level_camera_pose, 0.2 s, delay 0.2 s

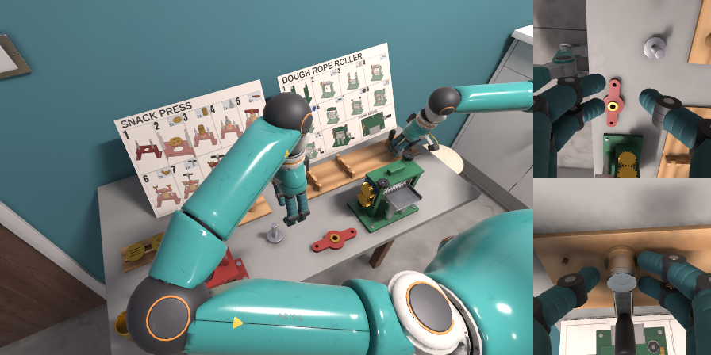R 414 688 703, -11 96 25, -91 0 -41, 31, tips 0 -27 145, 12 21 147, -12 21 147. L 19 505 351, 0 100 -1, -41 1 91, 28, tips 0 23 145, 12 -22 147, -12 -22 147. Base. Camera 726, -4 75 66, 100 5 0
R603672426489596525409500459031t500500500i500500500m500500500 L505626338500600499459501591028t500500500i500500500m500500500 B500500500

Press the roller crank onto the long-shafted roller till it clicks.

R603672426489596525409500459016t500508500i500491500m500491500 Lt500501500m500499500
